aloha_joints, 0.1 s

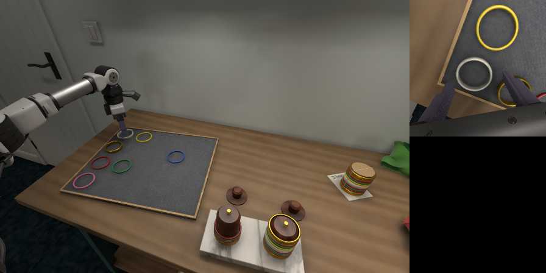R joints -56 92 87 66 89 94 34, 832 246 58, 0 0 -100, -70 -71 0, 79. Torso joints 582. Base. Camera 285 -335 538, 75 29 -60, 34 -94 -2
[-0.969, 1.613, 1.524, 1.150, 1.551, 1.634, 0.592, 0.72, 0.582, 0.000, 0.000, 0.000]

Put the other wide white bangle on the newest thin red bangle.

[-0.959, 1.614, 1.526, 1.122, 1.556, 1.628, 0.610, 0.72, 0.582, 0.000, 0.000, 0.000]
